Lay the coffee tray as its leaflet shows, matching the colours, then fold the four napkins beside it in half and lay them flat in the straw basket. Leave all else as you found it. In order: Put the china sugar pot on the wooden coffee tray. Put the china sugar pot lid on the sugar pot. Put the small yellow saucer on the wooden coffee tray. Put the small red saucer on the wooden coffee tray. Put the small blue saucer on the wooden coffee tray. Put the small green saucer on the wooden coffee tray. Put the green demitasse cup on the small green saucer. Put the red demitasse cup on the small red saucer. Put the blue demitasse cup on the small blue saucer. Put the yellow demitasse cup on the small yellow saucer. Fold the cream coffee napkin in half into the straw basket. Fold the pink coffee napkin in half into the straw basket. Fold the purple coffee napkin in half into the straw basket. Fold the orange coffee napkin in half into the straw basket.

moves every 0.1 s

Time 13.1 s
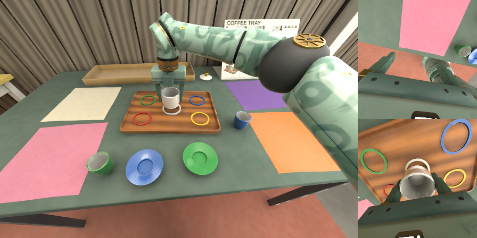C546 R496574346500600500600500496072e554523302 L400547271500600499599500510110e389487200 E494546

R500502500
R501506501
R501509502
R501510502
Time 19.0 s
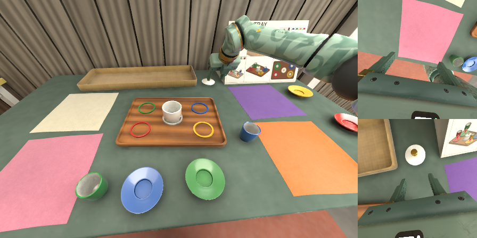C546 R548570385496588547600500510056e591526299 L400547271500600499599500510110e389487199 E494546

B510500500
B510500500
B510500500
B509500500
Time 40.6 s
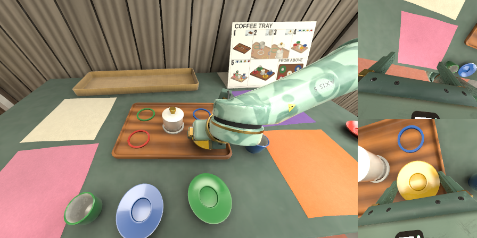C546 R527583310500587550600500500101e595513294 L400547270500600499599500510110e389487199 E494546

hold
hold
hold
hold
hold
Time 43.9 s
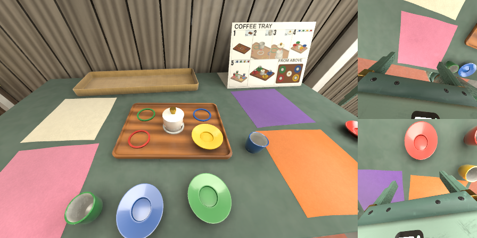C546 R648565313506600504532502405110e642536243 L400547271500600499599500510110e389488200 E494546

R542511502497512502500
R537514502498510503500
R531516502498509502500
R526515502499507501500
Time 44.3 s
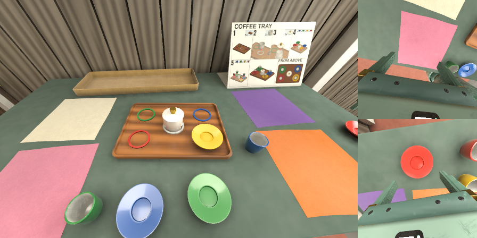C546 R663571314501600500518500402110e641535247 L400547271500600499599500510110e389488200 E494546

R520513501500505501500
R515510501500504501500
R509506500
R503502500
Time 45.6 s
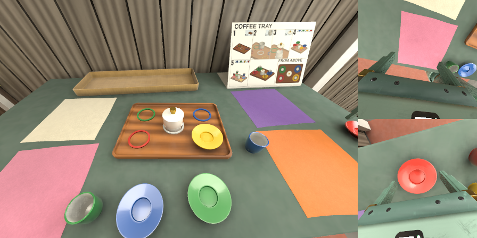C546 R669583314500600500509500400110e641537248 L400547271500600499599500510110e389488200 E494546

R500510499
R500508500
R500506500
hold
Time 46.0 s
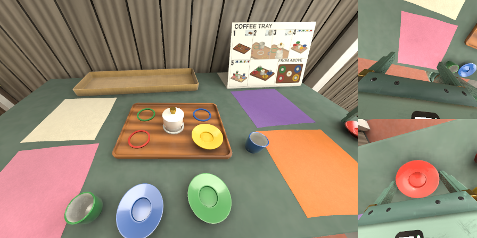C546 R669587314500600500509500400110e641538248 L400547271500600499599500510110e389488200 E494546

R500500499
hold
hold
R500500500500500500495
hold
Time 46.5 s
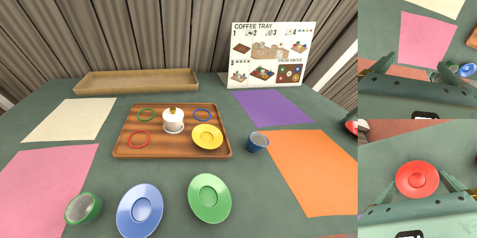C546 R669587314500600500509500400108e641538247 L400547271500600499599500510110e389488200 E494546

R500499499500500500495
R500499499501500500495
R500499500501500500495
hold
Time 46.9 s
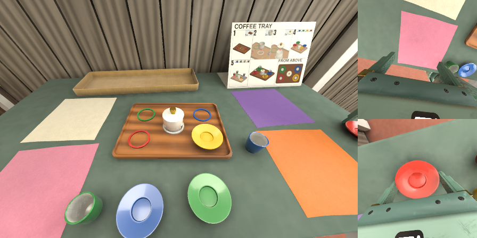C546 R669587314500600500509500400102e641538247 L400547271500600499599500510110e389488200 E494546

hold
R500499499500500500495
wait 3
R500488500
R499475500
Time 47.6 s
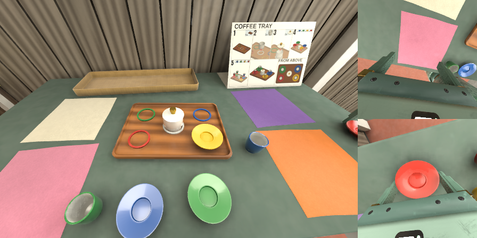C546 R669585314500600500509500400101e641537247 L399547271500600499599500510110e389488200 E494546

R497464499
R492459499
R478464496499496500500
R464473493499491500500
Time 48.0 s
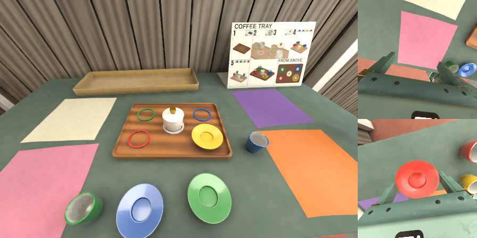C546 R666571314500600501510501401101e641535247 L400547271500600499599500510110e389488200 E494546

R456485491499490500500
R452494491499490500500
R450499490500489501500
R450500489500489502500
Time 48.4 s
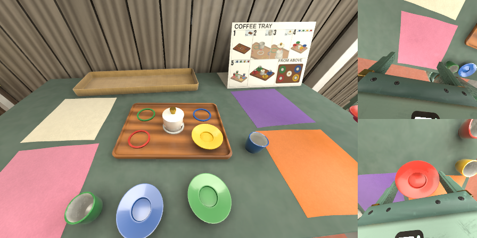C546 R644566310501600501528500404101e642537241 L400547271500600499599500510110e389487200 E494546

R450499489499490501500
R450499490499490501500
R450499490499489501500
R450499489499489501500
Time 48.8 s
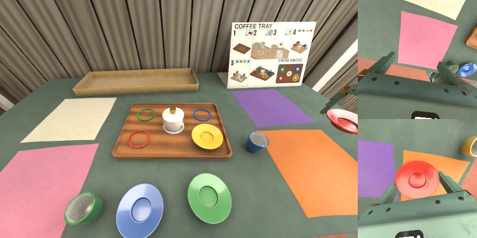C546 R622565305501600500542500409101e642537241 L400547271500600499599500510110e389487200 E494546

R450500489500489501500
R450500490500489501500
R450499490499490501500
R450499490499490501500e494487518 Le500500500
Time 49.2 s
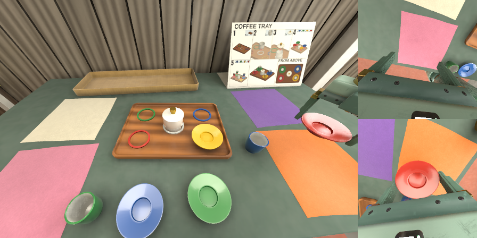C546 R600565301501600501556500417101e641535247 L400547271500600499599500510110e389487200 E494546

R450499489499489502500e492484520
R450498489500489501500
R451499489500490501500
R451500490500490501500
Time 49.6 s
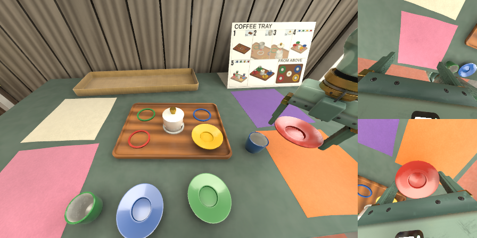C546 R581565298502600501567499426101e636528258 L400547271500600499599500510110e389487200 E494546

R450500491499489501500
R449500491499489501500
R450500493500491502500
R450500494500492502500
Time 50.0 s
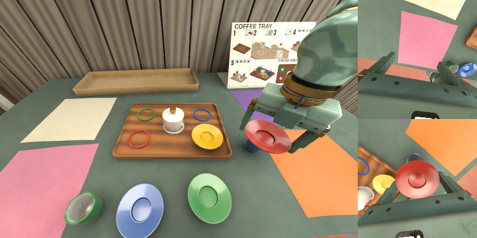C546 R557565294501600501579500439101e625522274 L400547271500600499599500510110e389487200 E494546

R450501494499491501500
R449501495499491501500
R449501496500492501500
R449501496500492501500
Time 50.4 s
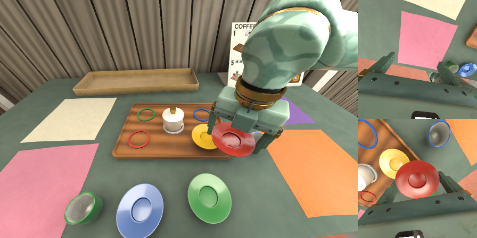C546 R534565292501600500586499449101e606519290 L400547271500600499599500510110e389487200 E494546

R450501495500491501500
R449501496500491501500
R449501498500492501500
R450501502500491501500
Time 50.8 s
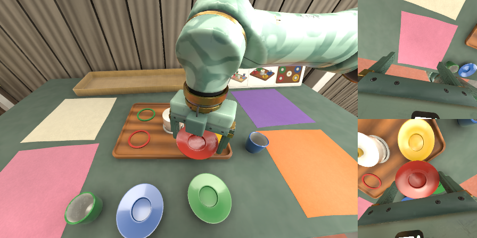C546 R512566291501600500592499461101e583517299 L400547271500600499599500510110e389487200 E494546

R451501509500491501500
R453501515500492501500
R455500522500492501500
R458500526501492501500
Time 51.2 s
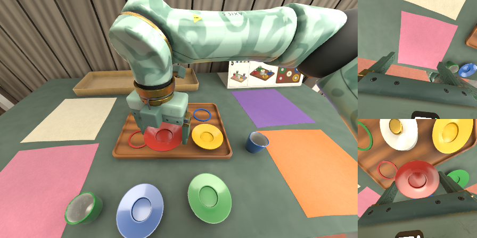C546 R492566297501600499596499473101e564515301 L400547271500600499599500510110e389487200 E494546

R461503525501492501500
R464507521501493501500
R469511516501496501500
R474514510501498501500
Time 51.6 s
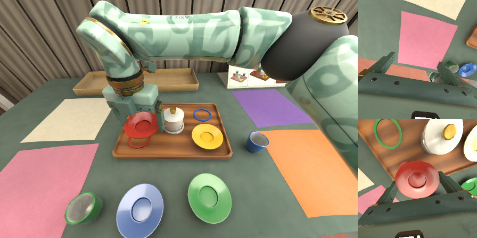C546 R478568306501600500598499482101e548516299 L400547271500600499599500510110e389487200 E494546

R481515504
R486513501
R493508500500500501500
hold
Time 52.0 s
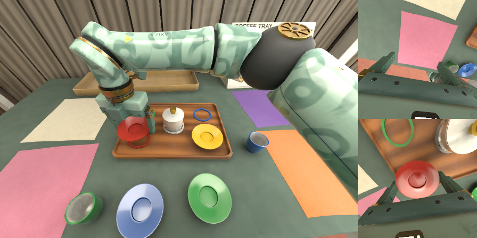C546 R470574308500600500599500483101e542520299 L400547271500600499599500510110e389487200 E494546

hold
R500499499
hold
R500501500500504500500
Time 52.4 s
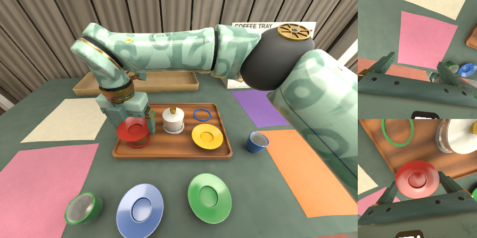C546 R470575308500600500598500482101e542520299 L400547271500600499599500510110e389487200 E494546

R500502500500508500500
R500504499500511500500
R500505499500513500500
R500505499500515500500
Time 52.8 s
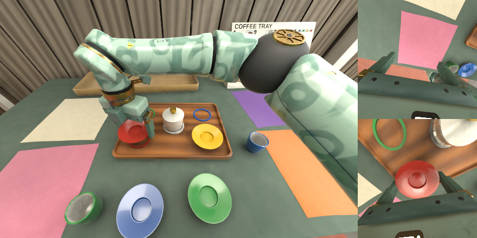C546 R470577308500600500594500465101e542522299 L400547271500600499599500510110e389488200 E494546

R500505499500516500500
R499506499501516500500
R499506499501515500500
R500506499500512500500
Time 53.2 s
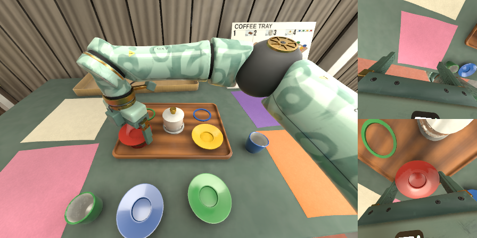C546 R469580308500600500583500444101e542524300 L400547271500600499599500510110e389488200 E494546

R501507499500508500500
R501508500500504500500
R500508500
R500507499
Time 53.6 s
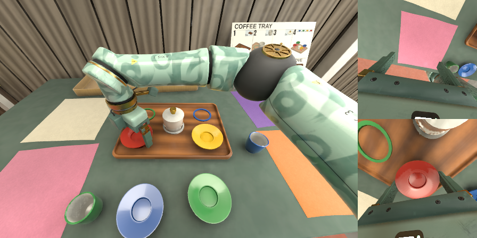C546 R470583308500600500579500439101e542526300 L400547271500600499599500510110e389488200 E494546

R500506499
hold
hold
hold
R500500499500500500510
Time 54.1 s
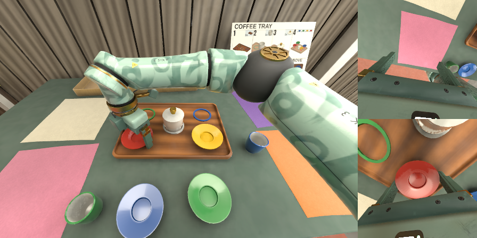C546 R470585308500600500579500439101e541527300 L400547271500600499599500510110e389488200 E494546

hold
hold
hold
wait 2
R500488500
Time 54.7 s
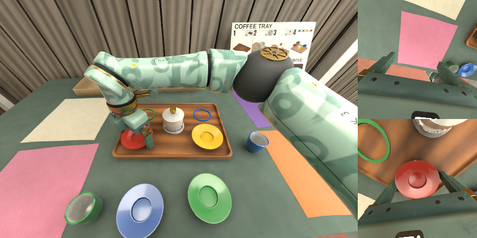C546 R469585308500600500579500439110e541527300 L400547271500600499599500510110e389488200 E494546

R501476500
R502468496
R504466490
R510477476e511488500
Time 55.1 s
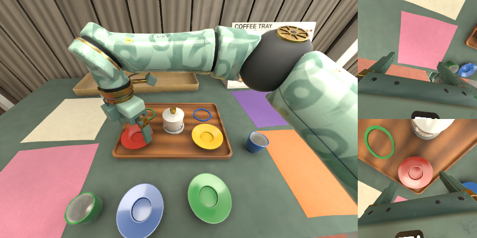C546 R470574307500600500579500439110e542519299 L400547271500600499599500510110e389487200 E494546

R515492464e516499504
R516501461500499500500
R514505463500499500500
R512505468
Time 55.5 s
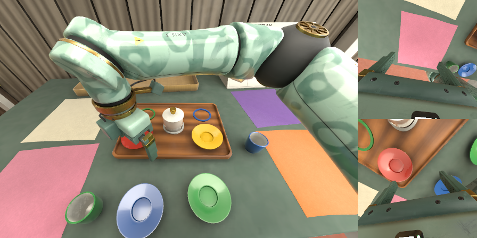C546 R477572290500600501580501440110e548520301 L400547271501600499599500510110e389488200 E494546

R511504473
R509504478
R507503483
R504501490
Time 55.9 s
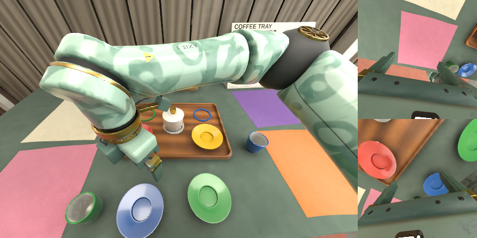C546 R480573281500600501580501440110e550521301 L400547271500600499599500510110e389488200 E494546

hold
hold
hold
B495500500
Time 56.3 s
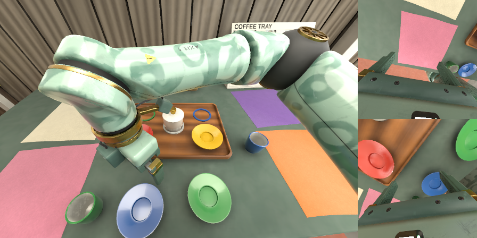C546 R481573280500600500580500440110e550521301 L400547271500600499599500510110e389488200 E494546

B483500500
B469500500
B460500500
B460500500
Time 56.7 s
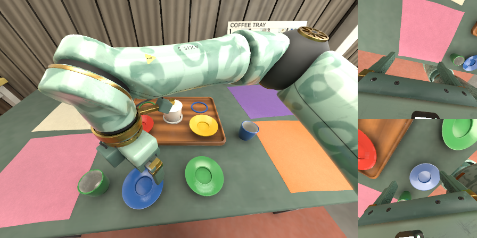C546 R481573280500600500580500440110e550521304 L399547271500600499599500510110e388488203 E494546

B469499499
B485499499
hold
hold
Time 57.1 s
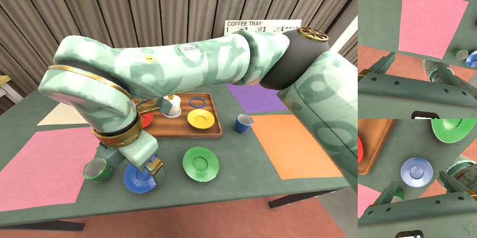C546 R481573280500600500580500440110e550521301 L400547271500600499599500510110e388488200 E494546

hold
hold
hold
hold
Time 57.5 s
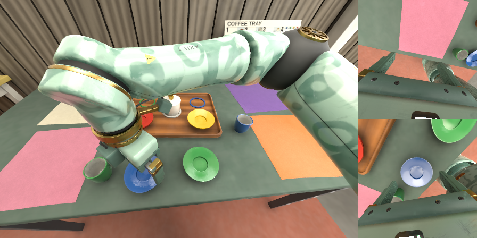C546 R481573280500600500580500440110e550521301 L400547271500600499599500510110e389488200 E494546

R500504499
R499509499
R499514500
R499516500500499500500
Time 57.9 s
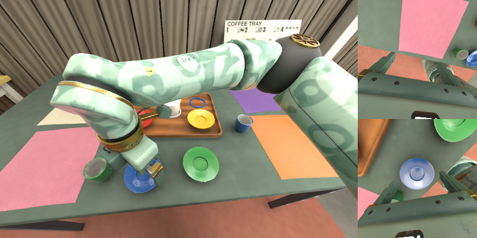C546 R480578280500600500580500440110e550523302 L400547271500600499599500510110e389488200 E494546

R499517499
R499516499
R500514499
R500511500
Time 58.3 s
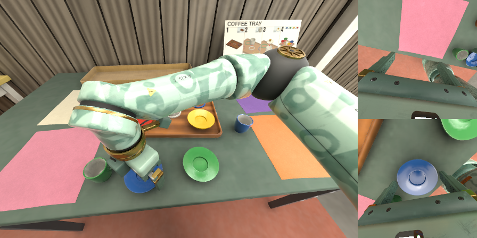C546 R480585280500600500581500441110e549528302 L400547271500600499599500510110e389488200 E494546

R500509500
R500507499
hold
hold
hold
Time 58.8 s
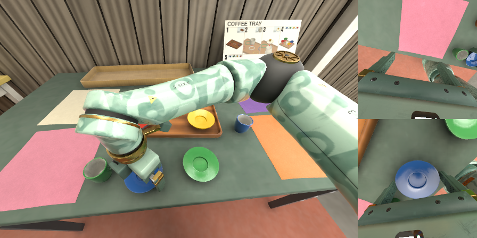C546 R480588280500600500580500441110e549530303 L400547271500600499599500510110e389488200 E494546

R500500500500500500495
hold
R500499499500500500495
R500499499
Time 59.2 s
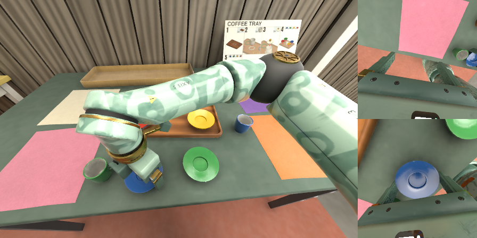C546 R480588280500600500580500441100e549530303 L400547271500600499599500510110e389488200 E494546

R500499500500500500495
hold
hold
hold
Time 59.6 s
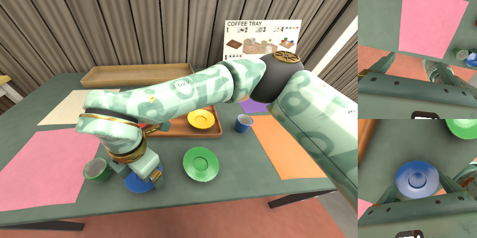C546 R480588280500600500580500441100e549530303 L400547271500600499599500510110e389488200 E494546

R501488499
R502476500
R507469505
R513466511
